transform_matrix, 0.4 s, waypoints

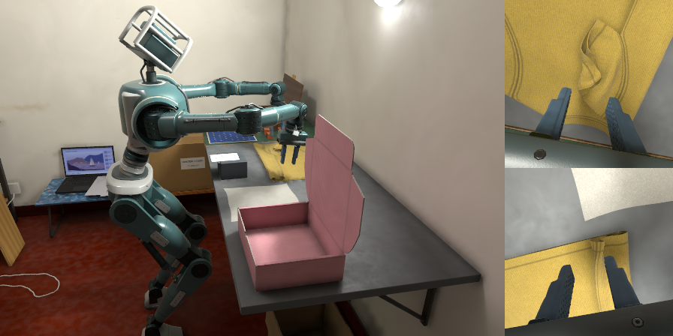R 533 -160 83, -14 -1 -99, -99 1 14, 36. L 572 160 95, 0 0 -100, -100 0 0, 41. Base. Camera 105 -1511 666, 19 90 -40, 98 -20 0
right matrix: -0.009 -0.991 -0.136 0.533 -1.000 0.010 -0.010 -0.160 0.011 0.136 -0.991 0.083; gripper: 0.036
left matrix: 0.001 -1.000 0.001 0.572 -1.000 -0.001 -0.001 0.160 0.001 -0.001 -1.000 0.095; gripper: 0.041
base: 0.000 0.000 0.000

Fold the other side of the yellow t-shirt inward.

right matrix: -0.010 -1.000 -0.012 0.539 -1.000 0.010 -0.002 -0.160 0.002 0.012 -1.000 0.093
left matrix: 0.002 -1.000 0.005 0.572 -1.000 -0.002 0.002 0.160 -0.002 -0.005 -1.000 0.095
